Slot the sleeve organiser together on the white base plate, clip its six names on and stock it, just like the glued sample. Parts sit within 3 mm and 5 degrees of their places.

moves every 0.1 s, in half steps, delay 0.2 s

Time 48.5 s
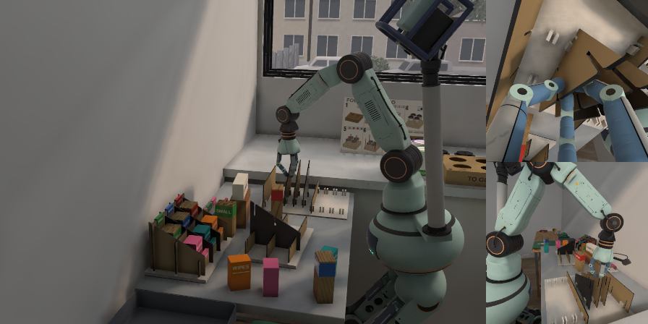C517 R551657740507600499597493477008t500489647i511506647m489507646e600543695

R500502500498500500500t500503499i498498499m501499500
Rt500512495i489493492m511493493
Rt500520490i480487484m521487485
Rt500525484i474483476m526484478
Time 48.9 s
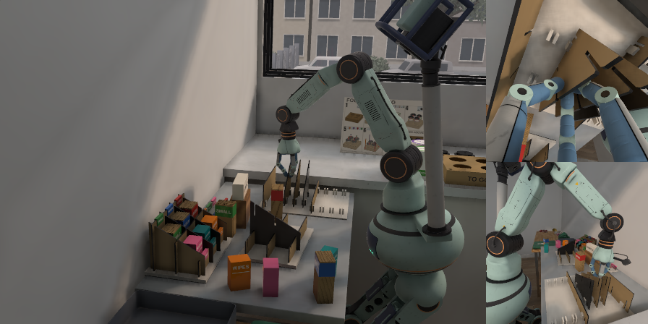C517 R551657740507600498597493477006t500487647i507505647m490506647e600543695

R500492500t500524485i475484478
R500482500
R502468500
R502456500
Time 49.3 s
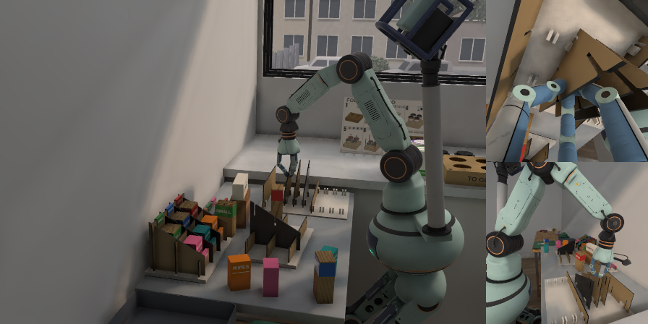C517 R551657740507600498597493477000t500491646i504505645m494505645e600543695

R500434498500496500500
R499404492500488500500
R494388472500482500500
R487388443498476500500
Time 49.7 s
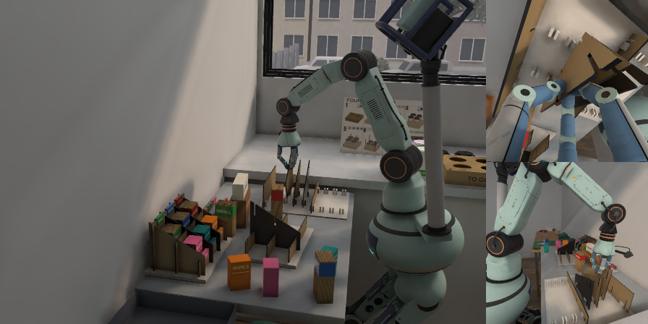C517 R551647740507600498597493478000t500491646i504505645m494505645e604540692

R479410414498472500500
R474440390498470502500
R470464377496468502500
R470478371496466501500
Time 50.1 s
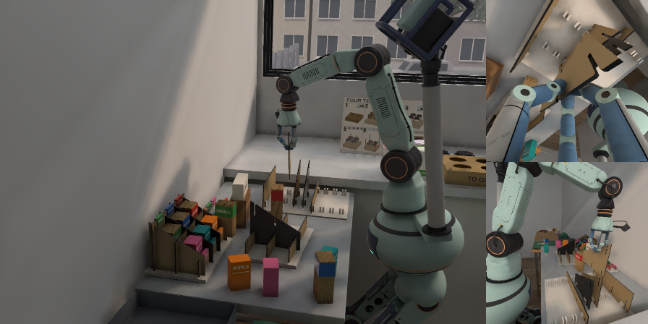C517 R549626731506600499599494492000t500491646i504505645m494505645e613535682

R467486369498466500500
R465486365496464502500
R467486365496462502500
R469484367496460502500
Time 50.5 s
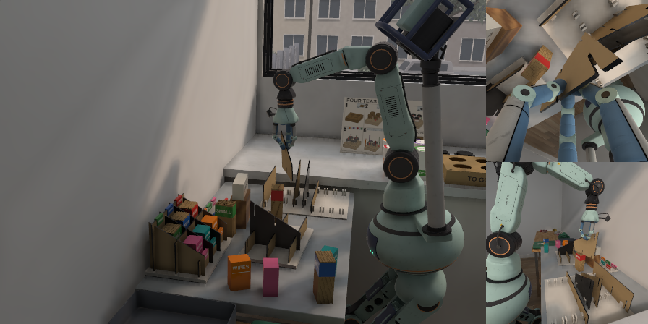C517 R542618702506600500598494519000t500491646i504505645m494505645e618533675

R467486367496460502500
R467486369496462502500
R467486367496462502500
R467486365498460502500
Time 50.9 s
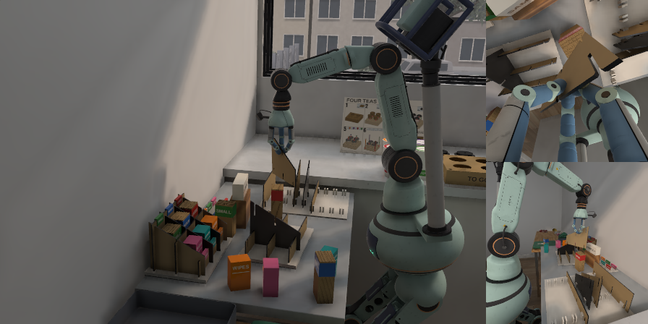C517 R535615673504600500588496547000t500491646i504505645m494505645e617533672

R467486365498460502500
R467488367496462501500
R465490365496464502500
R465496365498466502500
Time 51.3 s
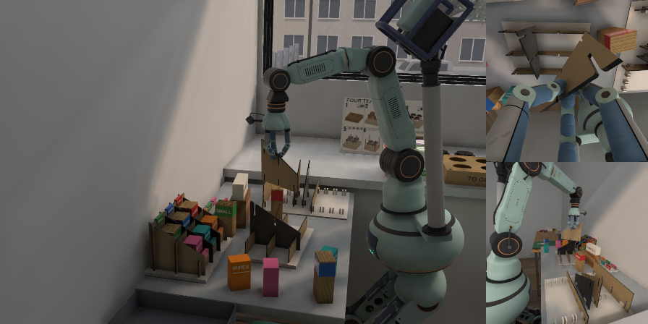C517 R528611645503600501571497570000t500491646i504505645m494505645e610536667

R469518371498468502500
R474556388498470500500
R480590418498472500500
R486614453498474502500
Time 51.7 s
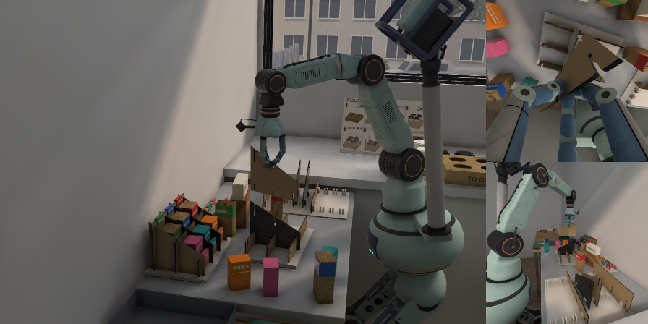C517 R522610620501600501553498585000t500491646i504505645m494505645e598542656

R494610481498480502500
R499584494498488502500
R500550500498494500500
R500520502500498500500
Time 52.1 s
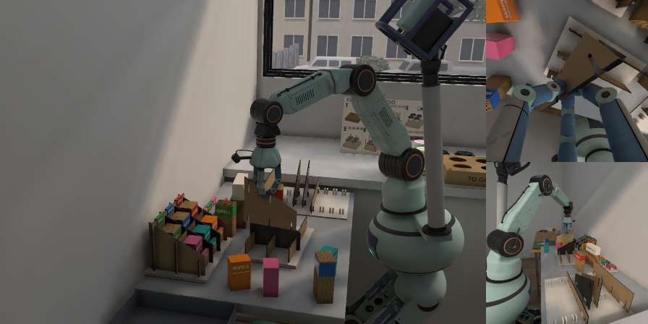C517 R518629605501600501536498593000t500491646i504505645m494505645e590549649

hold
R500500500
hold
R498506500498498500500
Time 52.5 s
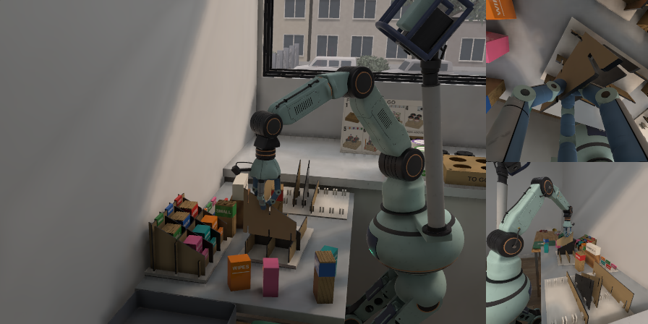C517 R518639605501600501532499595000t500491646i504505645m494505645e589550648

R498514498494494501500
R498530498494494501500
R498546500496498501500
R498558500
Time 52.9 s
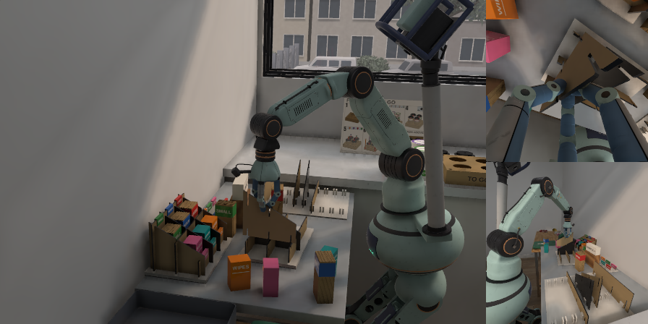C517 R518641605500600498529501596000t500491646i504505645m494505645e589550648

R500558500
R500550500
R500534500
R502520500
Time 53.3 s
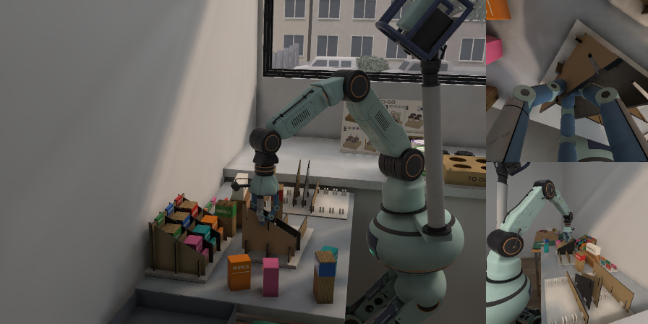C517 R518653605500600497529502596000t500491646i504505645m494505645e586553647

hold
hold
hold
R500502500t500512494i487491491m513492492
Rt500501500i499500500m501500500
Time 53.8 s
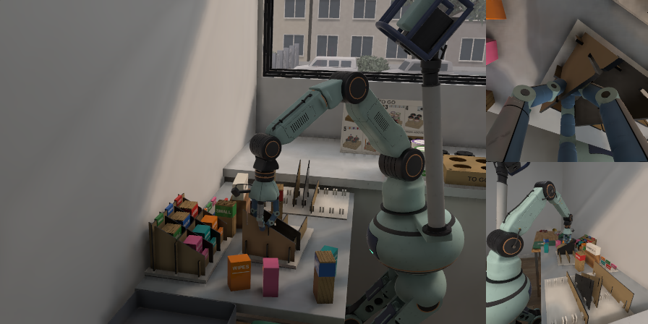C517 R518656605500600497529503596000t500491646i504505645m494505645e584554647

R500502500t500498500i502501500m498501500
Rt500496500i503502500m497502500
Rt500493499i507503500m495502500
Rt500493499i508502500m494502500
Rt500496500i507502501m495502501
Rm496501501
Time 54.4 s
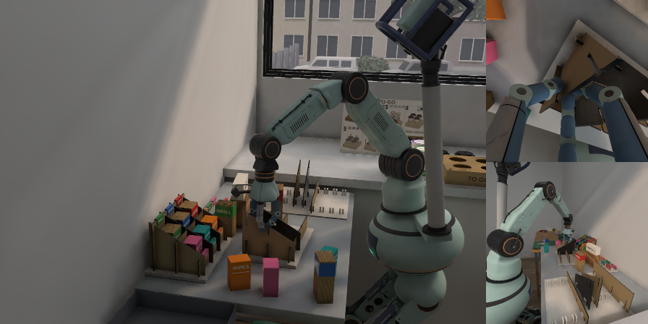C517 R518656605500600497529503596008t500486647i508507646m491507645e584554647

R500496500t500498500i504502501m496502501
R500476500
R503454506t500498500i503501500m497501500
R512438533500510500500
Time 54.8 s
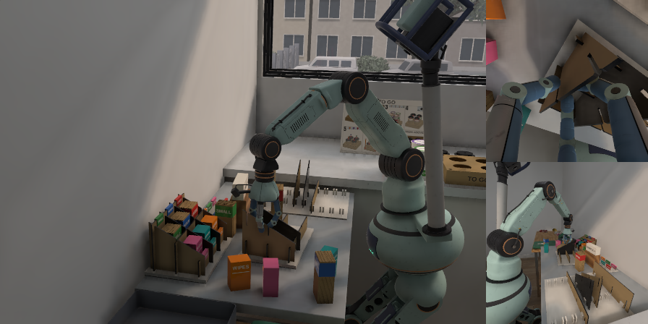C517 R518656605500600497529503596020t500481647i515510646m485509646e584554647

R520436566500520498500
R530460597499528496500
R537486618501534496500
R540498626501536496500
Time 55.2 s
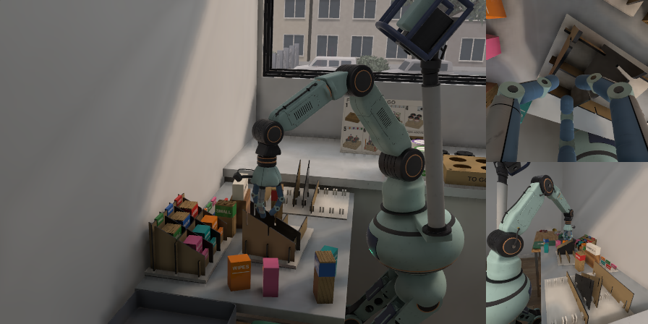C517 R520644612500600497536503593024t500480646i518510647m482510646e590548652

R540500624501538496500
R540500624503542496500
R538500628503546496500
R538500628503546496500
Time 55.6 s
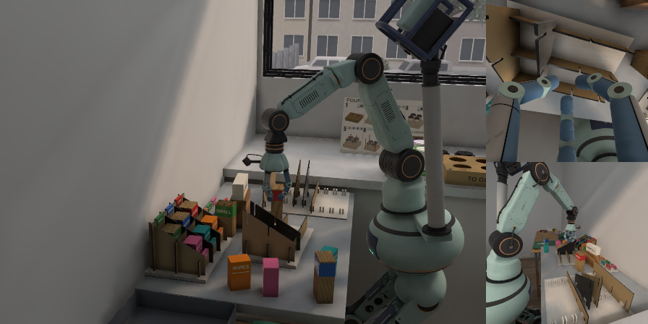C517 R528642638502600496559502581025t500480646i518511647m482510646e601540664

R540500628503548496500
R540500626503546496500
R540500628505546495500
R538500626505546495500
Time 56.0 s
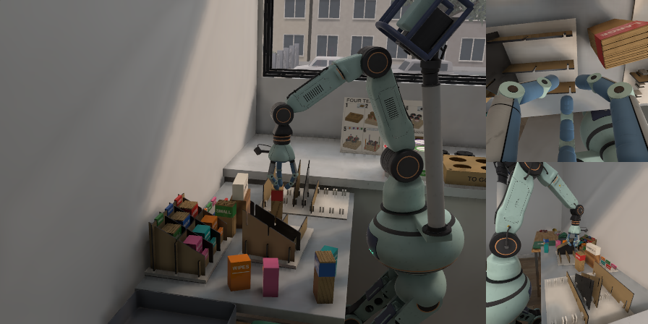C517 R537642665503600497583499556025t500480646i518511647m482510646e610535671

R538500628505548495500
R540500626505544495500
R540500628505542495500
R538500626506540497500
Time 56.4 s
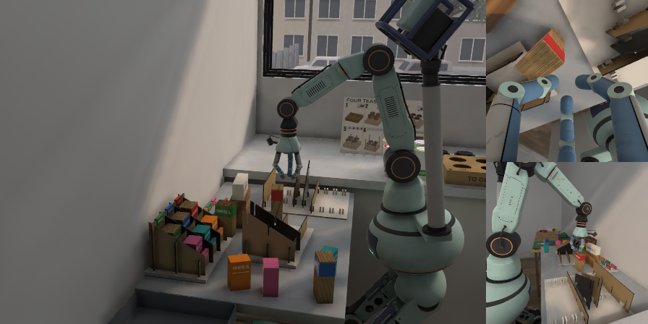C517 R545642689505600497596496528025t500480646i518511647m482510646e615534676

R538500626506538497500
R538500626503532496500
R535504617503528496500
R525520584504520498500
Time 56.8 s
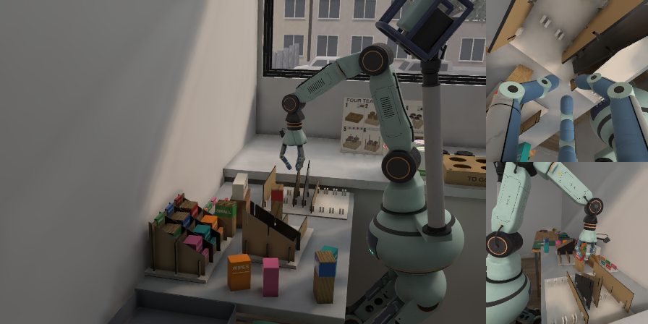C517 R554642716506600497600494497025t500480646i518511647m482510646e614534681

R514530545504512499500
R504522516
hold
R500502500
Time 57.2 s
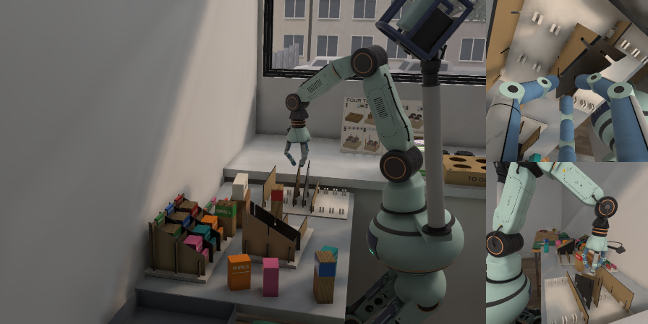C517 R560645737507600497597492478025t500480646i518511647m482510646e610537688

hold
R500502502
R500512502
R500526500
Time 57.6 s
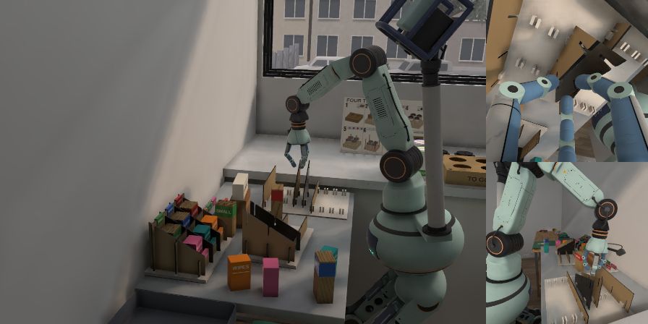C517 R560646738508600498597492477025t500480646i518511647m482510646e609537688

R500538500
R500544500
R500538500
R498528500
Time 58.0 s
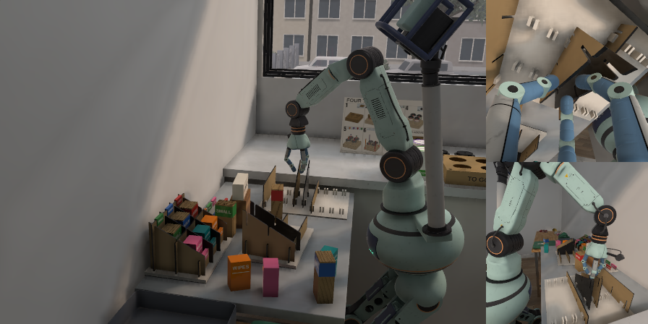C517 R561653738508600498597492477025t500480646i518511647m482510646e607538690

R498514500
hold
hold
Rt500505500i496497500m504498500
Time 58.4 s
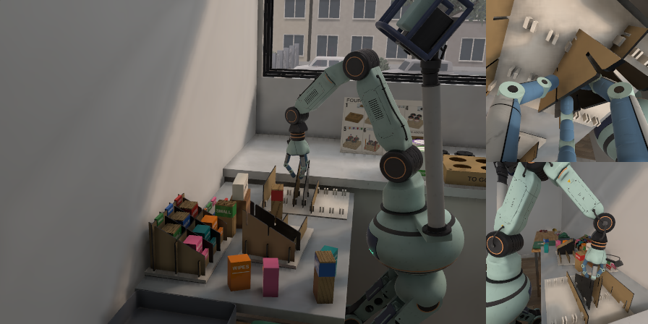C517 R560658738508600498597492477025t500480646i518511647m482510646e605540692

hold
Rt500505500i496497500
Rt500505500i496498500m504498500
Rt500505500i496498500m504498500
Rt500505500i495498500m504498500
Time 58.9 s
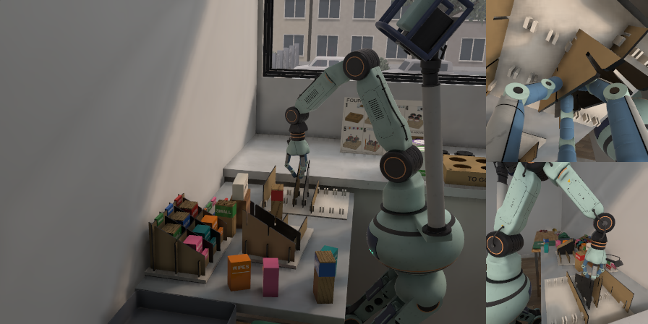C517 R560658738508600498597492477015t500485647i514508647m486508646e605540692

Rt500505500i495497500m504498500
Rt500499500i495497500m504497500
Ri495496500m499500500
Rt500503499i498497499m501499499
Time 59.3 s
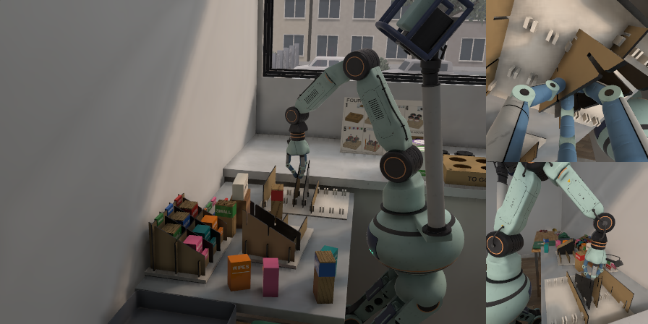C517 R560658738508600498597492477007t500489647i510507648m490507647e605540692

Rt500513495i489492492m511493493
Rt500521489i479487483m522487485
R500498500t500525484i474483476m526484479
R500488500m525484479
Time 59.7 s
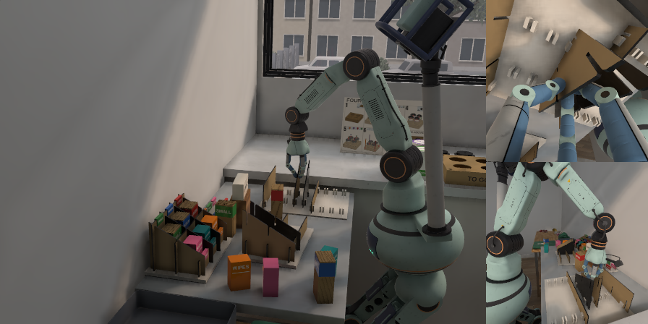C517 R560658738508600498597492477003t500489647i506505647m492506646e605540692

R500476500i476483478
R502462500i475483478
R499450494500498500500
R489438461500486500500
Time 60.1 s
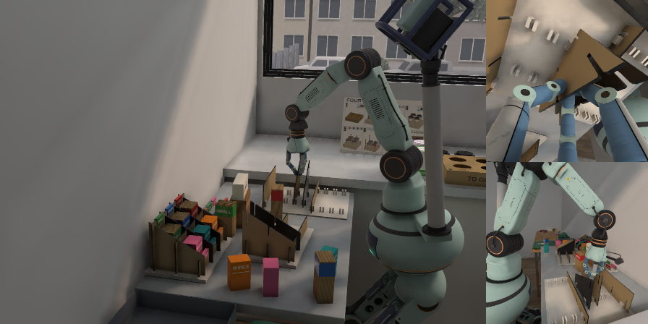C517 R560654738507600498597492477000t500491646i505505646m494505645e606539691

R476432424498472500500
R467432395496458502500
R463436384496450502500
R463440382496444502500
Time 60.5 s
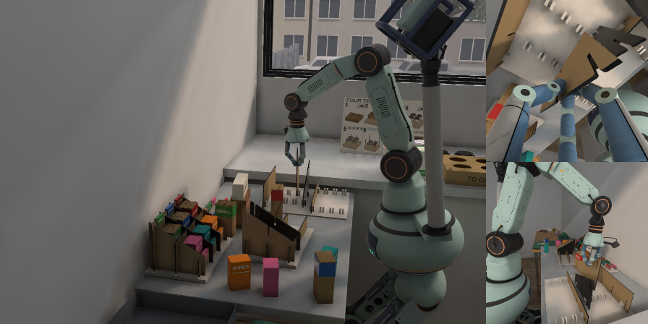C517 R557641727507600499599493491000t500491646i505505646m494505645e612535684

R463440380496438502500
R462440378496434502500
R462438376496434502500
R462440376497434504500
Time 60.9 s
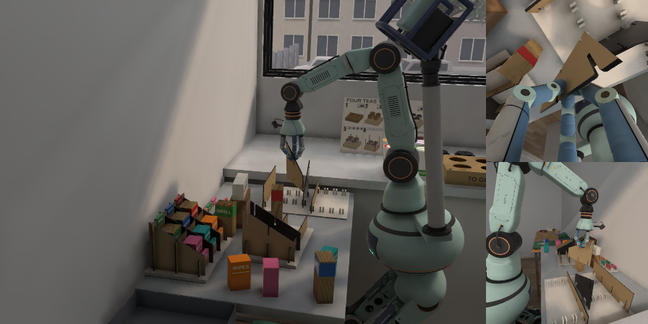C517 R549628702505600501594495534000t500491646i505505646m494505645e621532675

R463450380496436502500
R463482380496438502500
R464524390498442502500
R474574425498448502500
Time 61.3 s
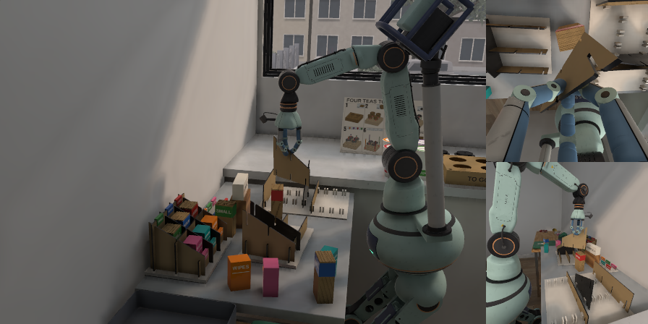C517 R541616676503600502568497574000t500491646i505505646m494505645e624531673

R487608461498456502500
R497598488498468500500
R500568498498480500500
R500534500
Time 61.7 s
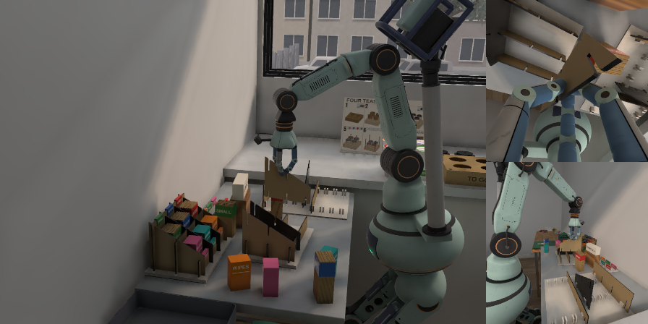C517 R537630662501600502540497592000t500491646i505505646m494505645e615534671

hold
hold
R502508500496498502500
R504520498494498503500
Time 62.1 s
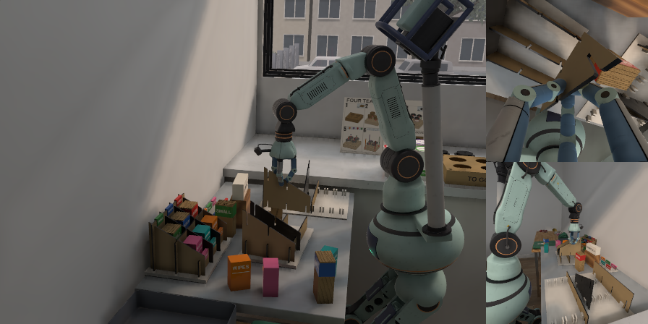C517 R536639662501600502532498595000t500491646i505505646m494505645e612535671

R504536498494498501500
R502552500
R500560500
R500556500
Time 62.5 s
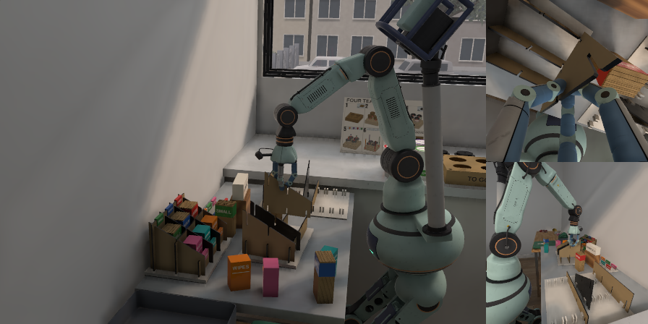C517 R537645661500600498531502595000t500491646i505505646m494505645e611535671

R500542500
R500526500
R500512500
hold
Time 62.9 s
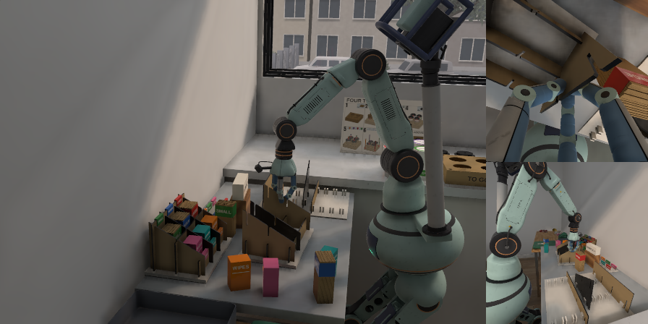C517 R537656661500600498530502595000t500491646i505505646m494505645e604538670

hold
Rt500512493i486491490m513492491
R500502500t500500501i499500500m501500500
Rt500498500i502501500m498501500
Rt500496500i503502500m497502500
Rt500493499i508503500m494503500
Rt500493499m494502501
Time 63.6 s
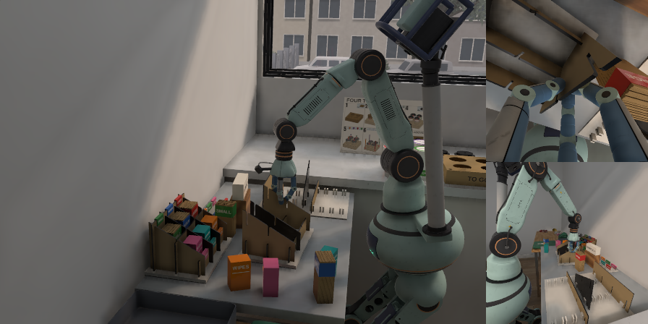C517 R537656662500600498530502595003t500489648i506506646m493506646e604538670

Rt500496499i507502500m494502501
R500496500t500497500i506502500m494502501
R502476500
R502450502500504500500
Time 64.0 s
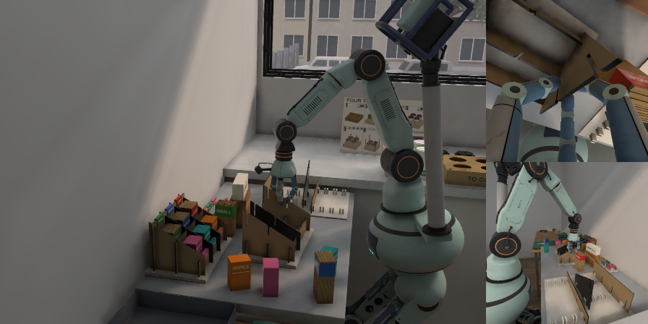C517 R537656662500600498530502595017t500482646i513509646m487508646e604538670

R510420519500520500500t500499500
R519402542500538500500
R534430578500554500500
R548476607502562498500
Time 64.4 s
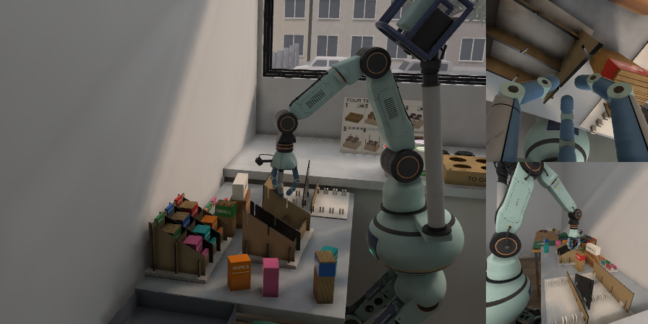C517 R538646663500600498536502593024t500480647i517510646m483510646e610535671

R551504617501568496500
R549516615502570498500
R549522613502570498500
R551522613502570498500
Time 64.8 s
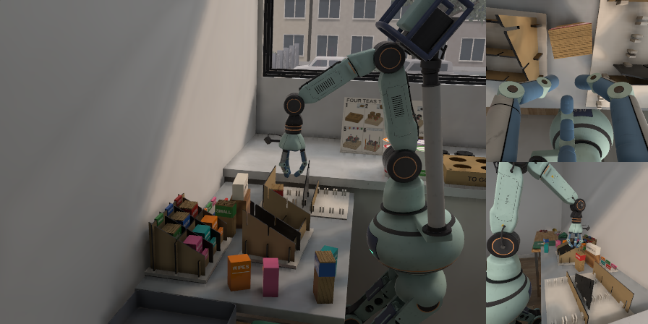C517 R547637683500600498573502568024t500480646i517510646m483510646e622532673

R551522615504570498500
R554524620504572498500
R554524620502564498500
R551522618502556498500
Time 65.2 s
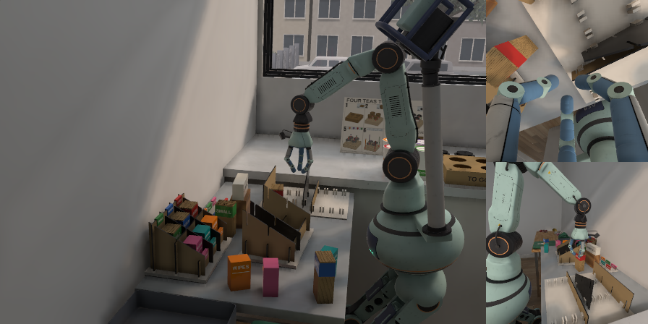C517 R558642708500600498598501522024t500480646i517510646m483510646e623532675

R542520595504542499500
R528514565504524499500
R514508532502510498500
hold
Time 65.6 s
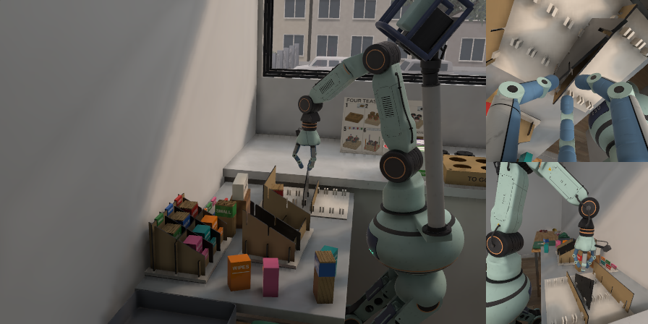C517 R568646731500600499598500481024t500480646i517510646m483510646e618533681

R500502502502500500500
hold
hold
R502510500
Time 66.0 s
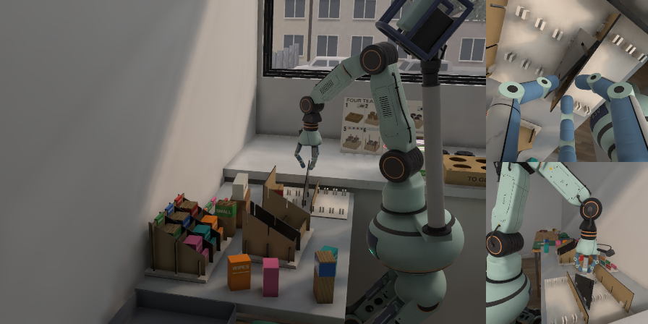C517 R570647735500600499597500476024t500480646i517510646m483510646e617534683

R502522500
R500536500500500498500
R500544500
R500540500
